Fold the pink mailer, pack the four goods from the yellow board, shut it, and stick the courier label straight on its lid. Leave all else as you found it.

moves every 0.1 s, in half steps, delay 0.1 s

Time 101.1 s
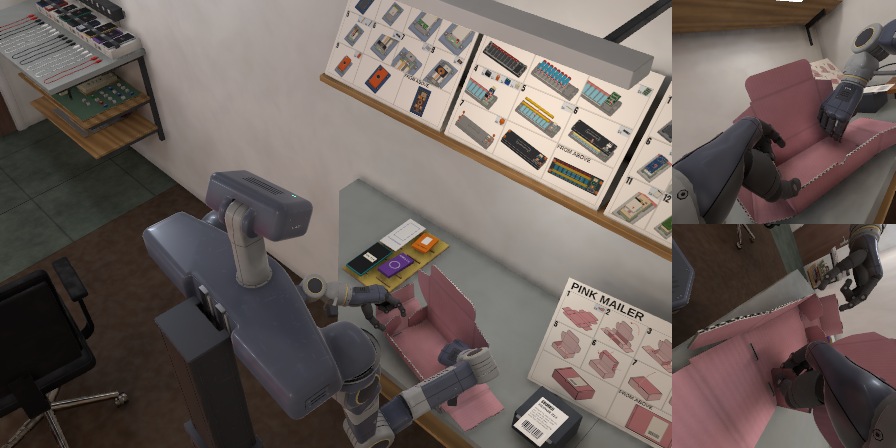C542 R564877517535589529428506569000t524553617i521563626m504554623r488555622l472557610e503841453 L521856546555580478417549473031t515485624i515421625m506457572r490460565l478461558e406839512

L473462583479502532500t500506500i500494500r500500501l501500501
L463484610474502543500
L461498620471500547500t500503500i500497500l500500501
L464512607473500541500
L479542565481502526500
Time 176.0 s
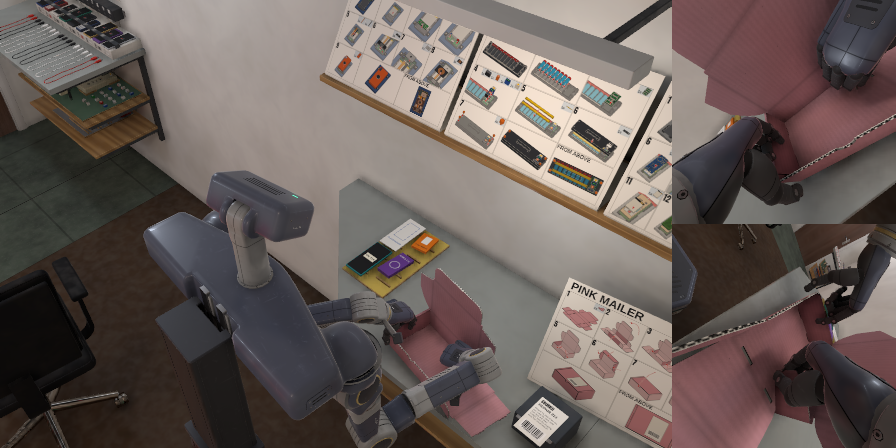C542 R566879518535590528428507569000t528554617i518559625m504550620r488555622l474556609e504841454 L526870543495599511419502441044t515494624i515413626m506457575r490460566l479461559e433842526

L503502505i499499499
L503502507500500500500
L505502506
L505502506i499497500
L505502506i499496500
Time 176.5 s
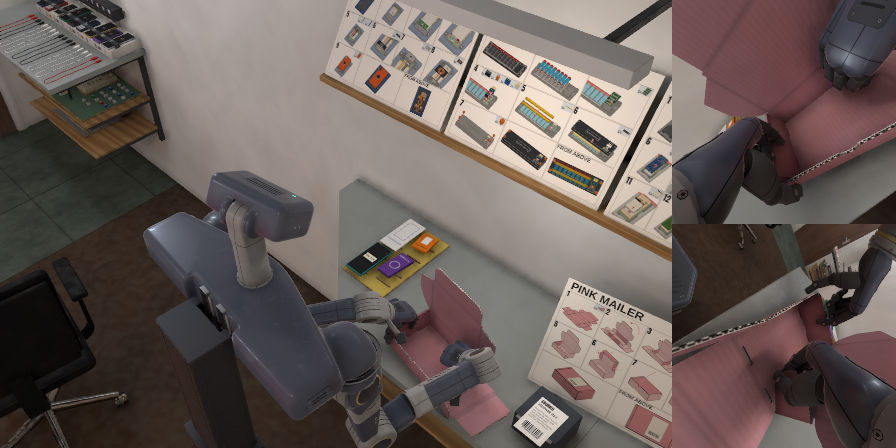C542 R566879518535590528428507569000t528554617i518559625m504550620r488555622l474556609e504841454 L527870544495599511420502441043t515494624i515415625m506456574r490460566l479461559e434842526

L503504507i499495500
L500504509
L498504510
L498504510i498496500
L498506510
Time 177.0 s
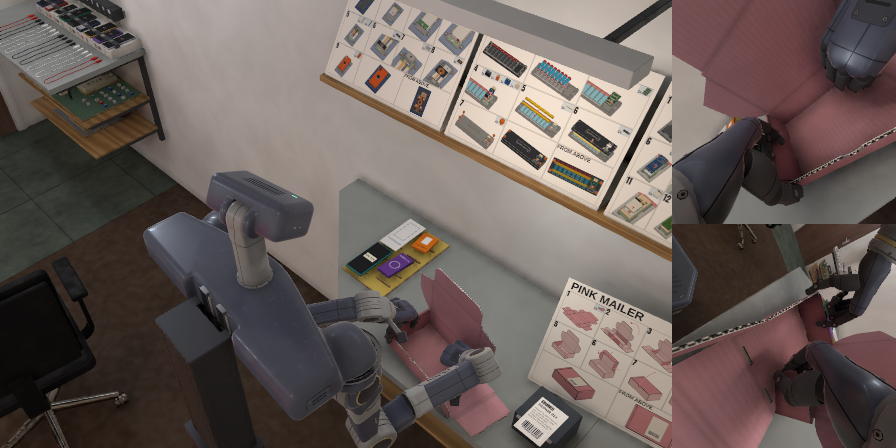C542 R566879518535590528428507569000t527554617i518559625m504550620r488555622l474556609e504841454 L528871545495599511419502441045t515495624i516414625m506456574r490460566l479461559e434842526

Lt500498501i498495500
L498504510
Li497495499
Lt500495500i499502500
Lt500487499i499511499m500500498r500500498l500500498
Lt501477498i500522498m500500497r500500497
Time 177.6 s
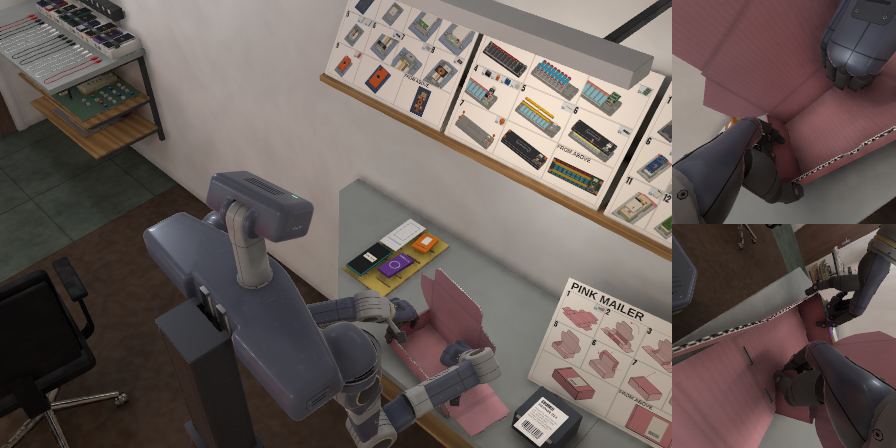C542 R566879518535590528428507569000t527554617i518559625m504550620r488555622l474556609e504841454 L527871545495599511419502441044t515493625i516413626m506456574r490460566l479461559e433842526

Lt501477497i500523497r500500497l501500497
Lm500500497r500500497
Lt501486498i500508499m500500497r500500497l501499498
Lt501492499i499502500m500500497r500500497l500500498
Lt501495500i499499501m500500497r500500497l500500498
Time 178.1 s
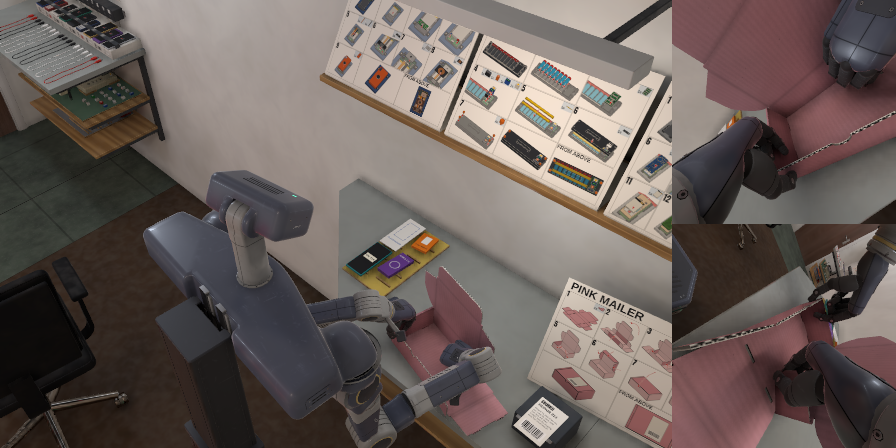C542 R566879518535590527428507569000t528554617i518559625m504549620r488555622l473556609e504841454 L527871546494599511420502440013t514475623i517437623m506456569r490460561l479460555e433842526

L503500501500500500500t501497500i499497501m500500497l500500498
L501502502m500500497r500499498
Lt502494499i500501500l500499499
Lr499498500
Lt501494499i500501500l500499500
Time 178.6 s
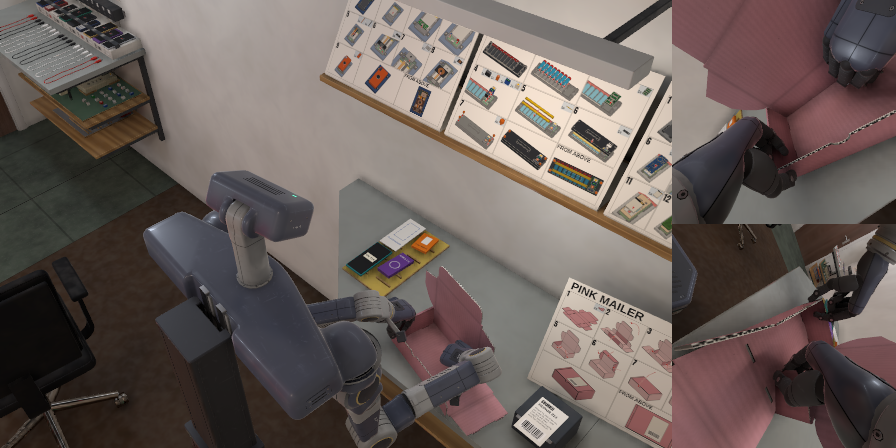C542 R566879518535590527428507569000t528554617i518559625m504549620r488555622l473556609e504841454 L526871546494599511420502440012t514474624i516437624m506456565r490459558l479460553e433842526

Lt501498500i499496501m500500502l500500501
Lt501510501i499485502m500501503r500501503l500501503
Lt501521501i499474502m500500507r500501507l500501503
Lt500523500i499474500m500499505r500501506
Li499478499m500499506r500500504l500500502
Lt500507499i499484498r500500502
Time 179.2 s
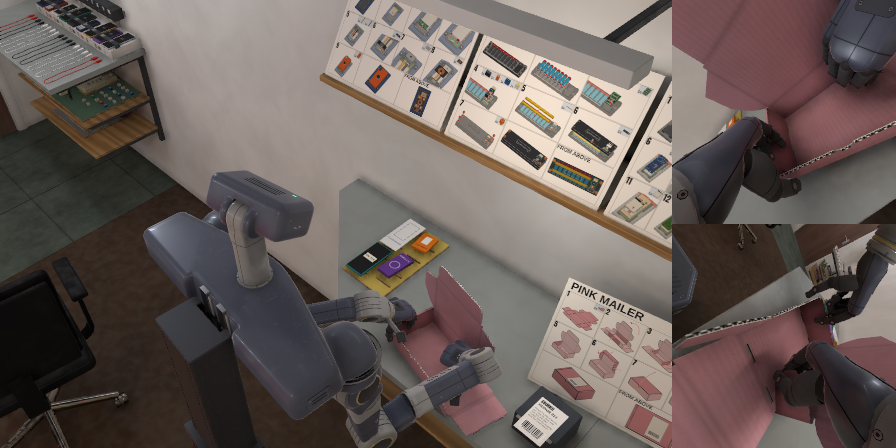C542 R566879518535590528428507569000t528554617i518559625m504549620r488555622l473556609e504841454 L527871546494599511420502440044t515494625i516414626m506456571r490460565l478460556e433842526

Li499488498l501500502
Li498492498
Ll501500502
Li497497499
Li497498499
Li497499499
L503498505499500498500
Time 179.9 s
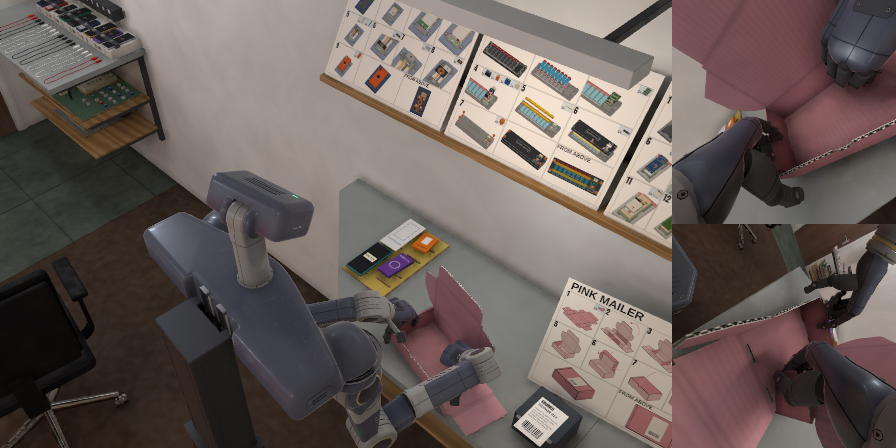C542 R566879518535590528428507569000t528554617i518559625m504550620r488555622l473556609e504841454 L527871546494599511419502441053t515498624i516404625m506456574r490460566l479460559e433842526

L505498506496502495500i496500500
L507498506496504495500i497500500
L505500506496504495500i497500500
L505500506496504495500i498500500
L505500506494506496500i499500500
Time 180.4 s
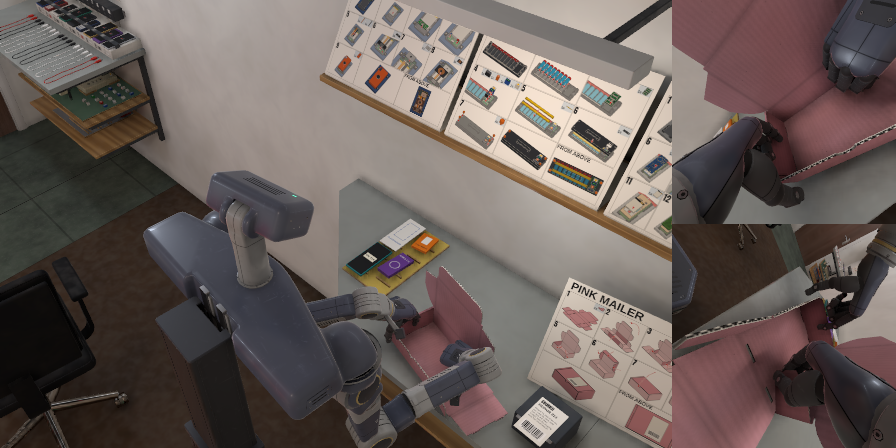C542 R566879518535590528428507569000t528554617i518559625m504549620r488555622l473556609e504841454 L528871546498600508417503444051t515498624i514407625m506456574r490460566l479460559e432842526

L505498506494506496500
L504498505496504495500i500499500
L506500504496504495500
L506500504496504495500i500499500
L504500505494504496500i501500500
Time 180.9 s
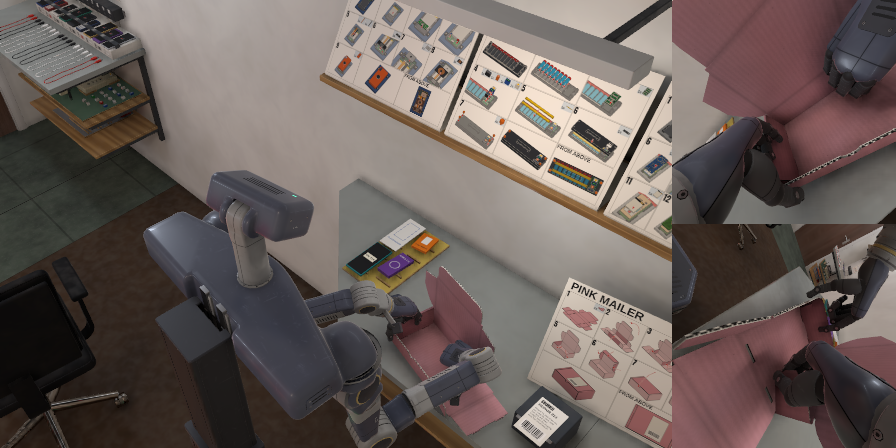C542 R566879518535590527428507569000t528554617i518559625m504549620r488555622l473556609e504841454 L530871547502600503415503447052t515498624i514407625m506456574r490460566l479460559e432843525

L504500505494504496500i501501500
L505500502496504495500i501501500
L505502502497506497500
L505500502497504497500
hold
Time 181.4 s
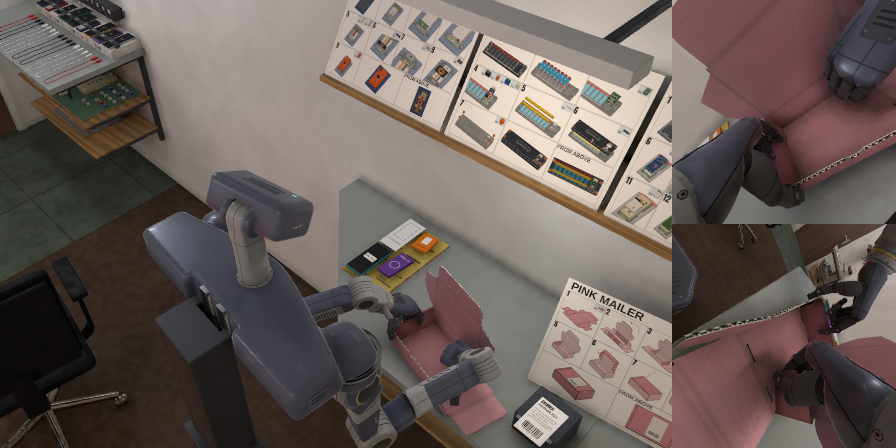C542 R566879518535590527428507569000t528554617i518559625m504549620r488555622l473556609e504841454 L531871548505600499413504451052t515500624i515408625m506456574r490460566l479460559e431843525

Lt500498501
Lt500497501
hold
hold
hold
L501506502t501497500
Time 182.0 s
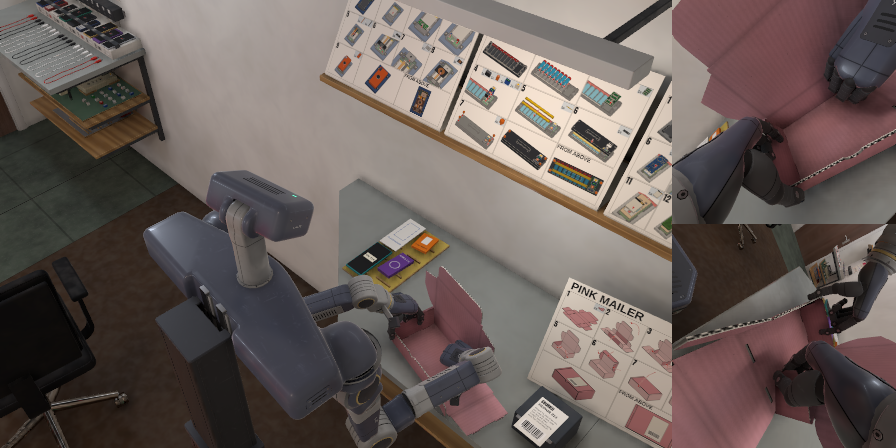C542 R566879518535590527428507569000t528554617i518559625m504549620r488555622l473556609e504841454 L531870548506600498413504451052t515499624i515408625m506456574r490460566l479460559e431843525

L501514506
L501522511
L502528508
L500538504m500500501
L497548503t500496501
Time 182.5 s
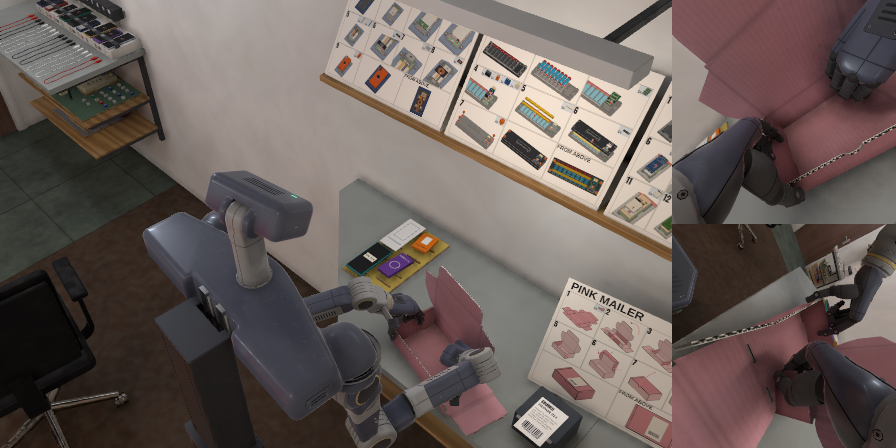C542 R566879517535589528428507569000t528554617i518559625m504550620r488555622l473556609e504841454 L532872549508600500413507451051t516499624i515408625m506457573r490460566l479460559e430842525

L497552503
Lm500499503
hold
Lt499497500m500498504
Lt500496500i500504500m500498502r500500499l500500499
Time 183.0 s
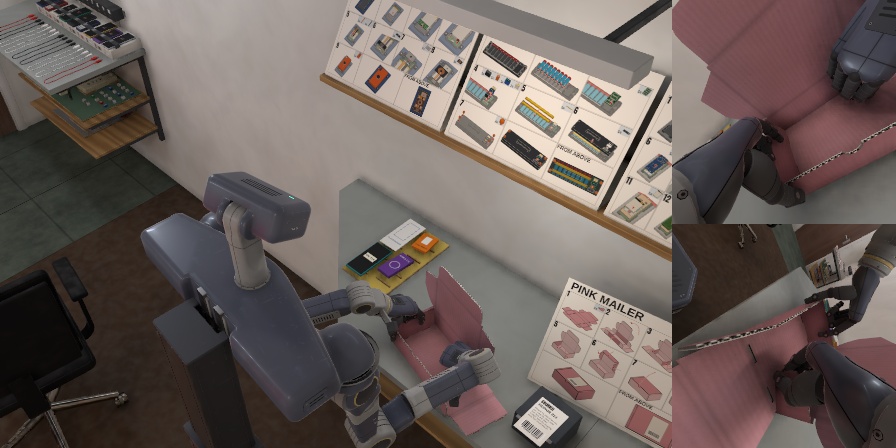C542 R566879517535589528428507569000t527554617i518559625m504550620r488555622l473556609e504841454 L532873549511599502413511451052t515501624i515409625m506458572r490460566l479460559e429843524

L495550503t500497500m500499500r500500498
Lm500499499r500500497l500500498
Li500500501
Lt500497501
Li500499500
Lt500496501
Li500501500
hold
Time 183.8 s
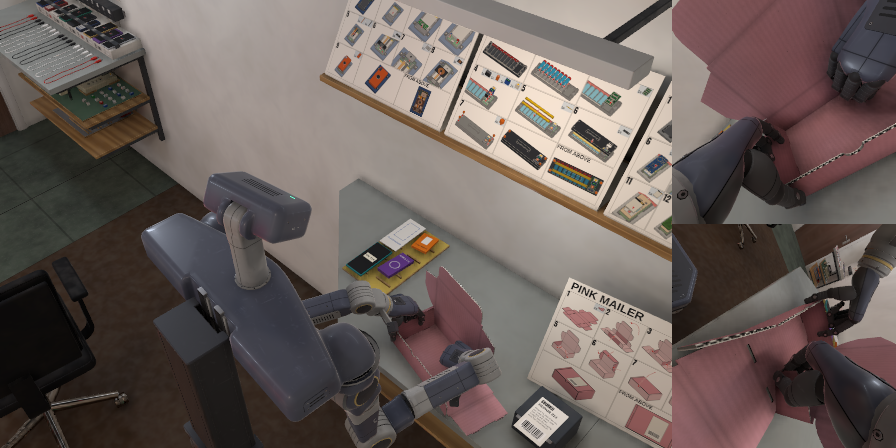C542 R566879517535589528428507569000t527554617i518559625m504550620r488555622l473556609e504841454 L533873549511599503413511451053t515502624i515412626m506457570r490460563l478460557e429843524

L491544500m500499500
L490520498r500499499
L491492495l501500499
L495460498t500497500
L500436500497508503500
L502446504504532500500
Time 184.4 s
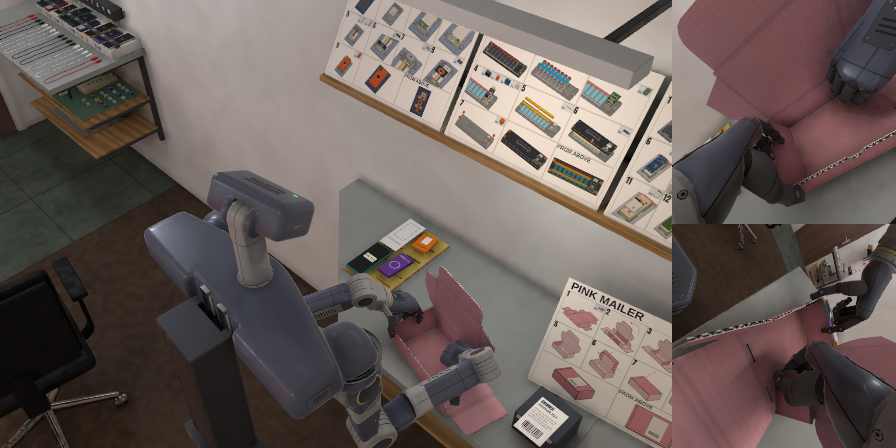C542 R566879518535590527428507569000t528554617i518559625m504549620r488555622l473556609e504841454 L531867548506600499413505452050t515499625i515412626m506456570r490459563l479460556e431843525

L505468506509554500500t500499500i500496499m500500503r500501503l500500502
L505486506511558499500m500500504l500501502
L503496505506536499500l500500502
Lr500500501l500500502
Lr500500501
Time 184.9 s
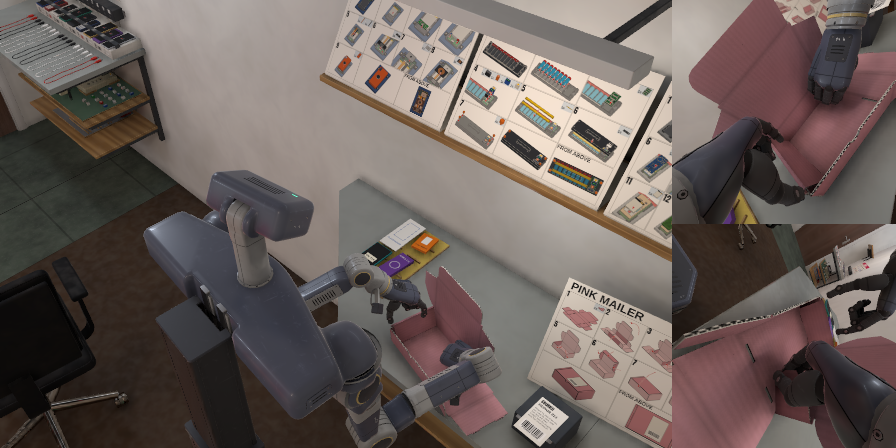C542 R566879518535590527428507569000t528554617i518559625m504549620r488555622l473556609e504841454 L532860550507600504401507488050t515498625i515408625m506456574r490460565l479461559e435842528

R500500500500500500500 L500500500500500500500
hold
Rt494523485i502475490m500498500r500498500l500499500
hold
hold
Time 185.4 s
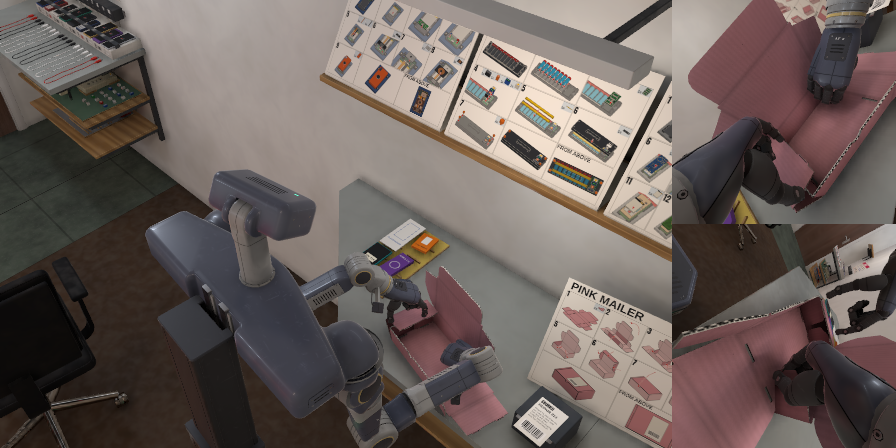C542 R566879518535590527428507569000t528555617i517559625m504549621r488553622l473556609e504841454 L532860550507600504401507488050t515498625i515408625m506456574r490460566l479461560e434842528

Rt493524484i502474488m500497499r500498500l500498500
hold
R500508500 L499500498500496500500
R500518496 L496498495497480499500
R499528494 L494498492497480499500
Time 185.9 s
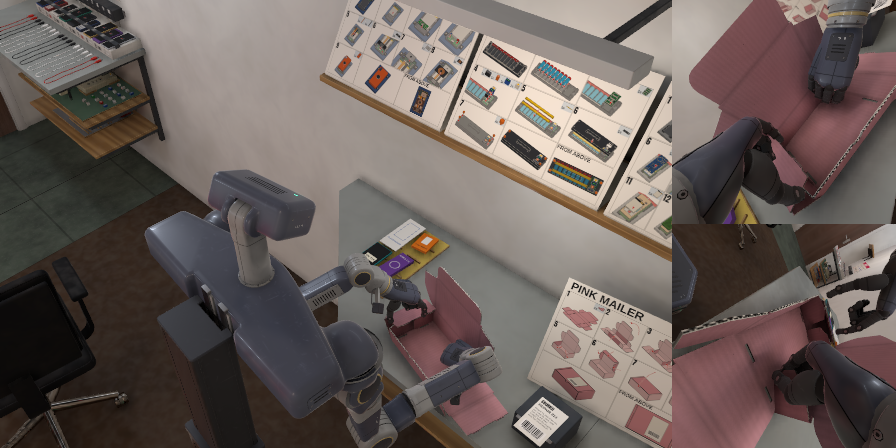C542 R566879518535590527428507569000t529555618i520559625m504548621r488551622l473554609e504841454 L532860550507600504401507484050t515498625i515408625m506456574r490460566l479461560e434842527

R499528494498500501500 L499498498504518498500
L504500505511554499500
L508500512513568499500
L505498511513570499500
L504498509514570498500
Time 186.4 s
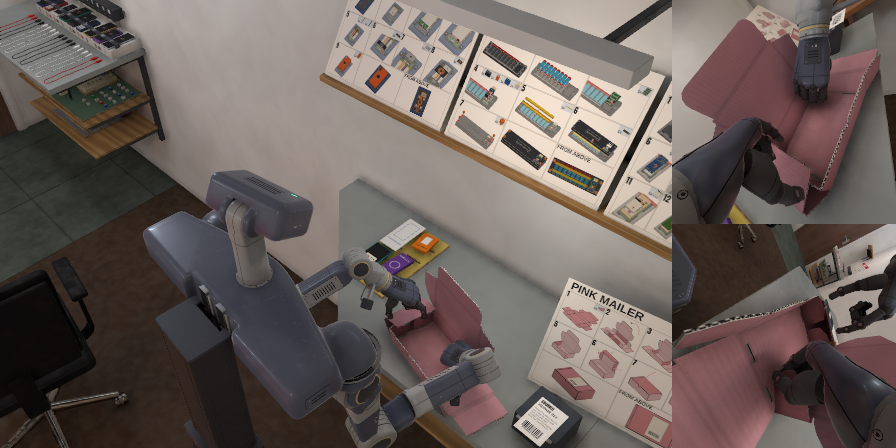C542 R566879518535589528428507569000t529555618i519559625m504548621r488551622l473554609e504841454 L532859551510599508403508525050t515498625i515408625m506456574r490460566l479461560e437842530

L504498509514570498500
L506498508514568498500
L506498508514568498500
L504498509513570500500
L504498509511560499500
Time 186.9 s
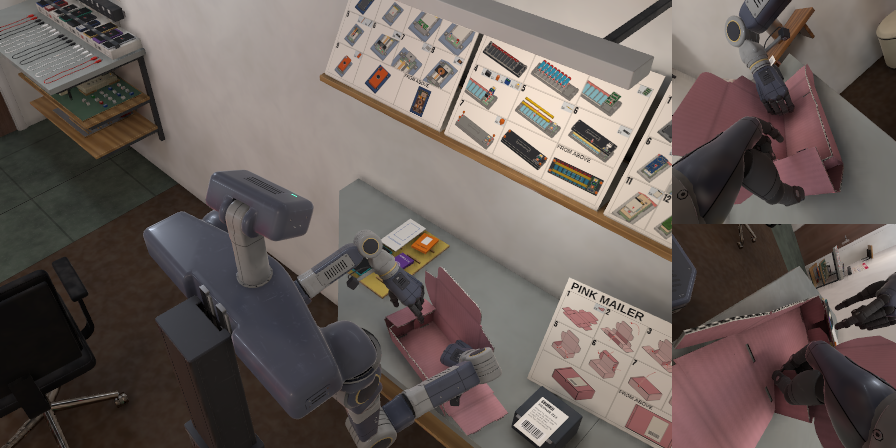C542 R566879518535589528428507569000t529555618i519559625m504548621r488551622l473554609e504841454 L533859553519597512440502580050t515498625i515408625m506456574r490460566l479461560e447838541

L503498505506534499500
hold
L502500499
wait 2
Lt500502500i501497501m499500506
Lt500507500i504493501m499494525
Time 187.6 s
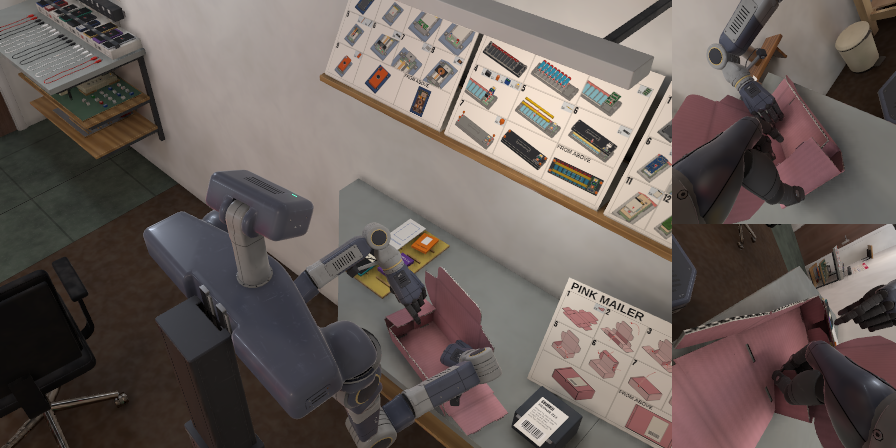C542 R566879518535589528428507569000t529555618i519559625m504548621r488551622l473554609e504841454 L533858554521597511452500588051t515498625i515408625m506456574r490460566l479461560e450836544

Lt500511499i506489499m499470545
Lt500511499i506491499m502445543
Li502500500m504447527
Lt500504499i501501501m500471506
Li501499500m499486500
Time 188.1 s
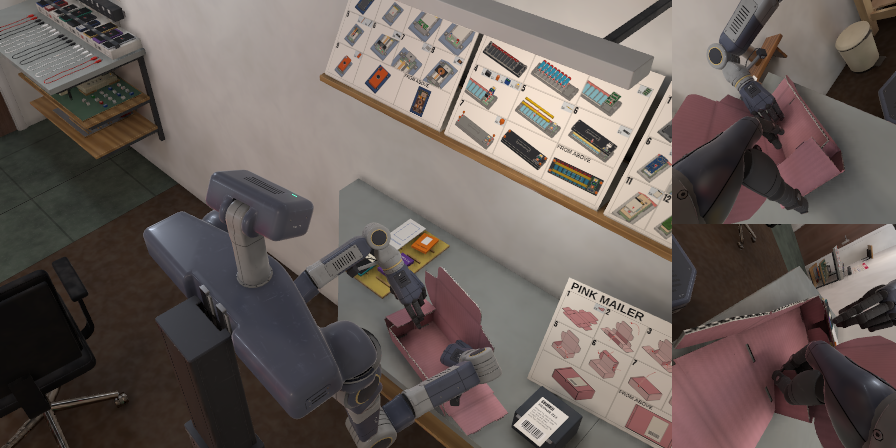C542 R566879518535589528428507569000t529555618i519559625m504548621r488551622l473554609e504841454 L533858554521597511452500588095t515511623i523396625m508404627r490460566l479461560e450836544

Lm499491499
Lm499493499
L504500505497500497500t500499500m500499499
L508504518482500491500t500497501i500501500m500502500r500500499l500500499
L513506532468500484500t500496501i500505501m500504500r499500500l501500500
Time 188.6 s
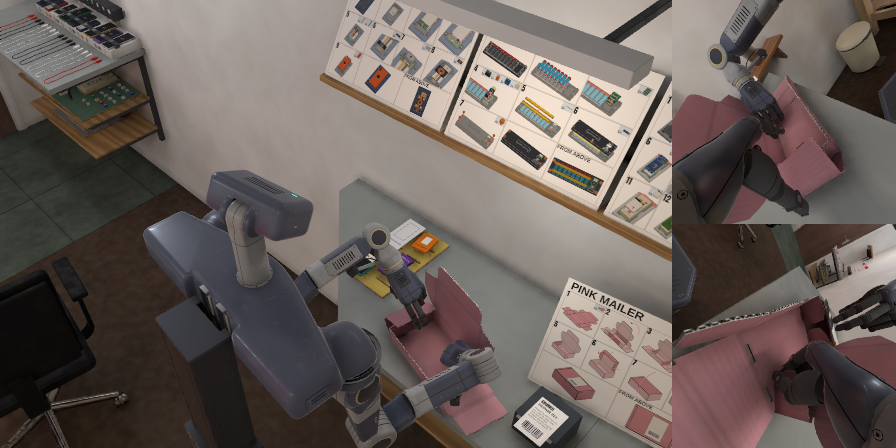C542 R566879518535589528428507569000t529555618i519559625m504548621r488551622l473554609e504841454 L534858555523597509453504588096t515512623i523395624m506395625r490460566l479461560e450836545

L515508537465500481500t500493502i500502501m500502500r500500499l500500499
L515510533467500480500t500497501r500500501l501500500
L512514525470500483500t500496500i500504500m500505500
L509518514474500488500t500498500i500503500m500501500r500500499
L506520504480500490500t500501500i501500500m500501500r500499500
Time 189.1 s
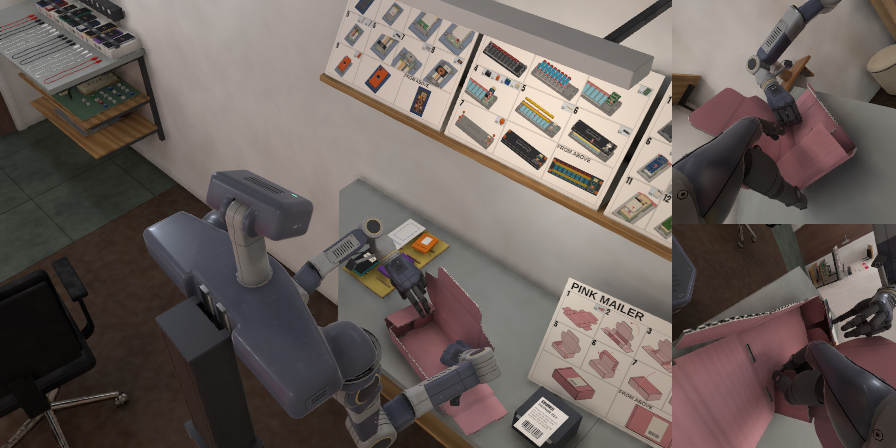C542 R566879518535589528428507569000t529555618i519559625m504548621r488551622l473554609e504841454 L537861562539590479456538581090t515505625i523401626m506400625r490460566l479461559e452833549

L505520496488500492500t500496500i500504500m500505500r500499500
R499524494 L508514488t500496500i500505500m500505500r500500501
R499520494 L509510482t500491500i500510500m500509500
R499516494 L509506481503500503500t500499500i500499500m500502500r500500499
R499512494 L509504481t500499500i500499500m500502500r500500498l500500499
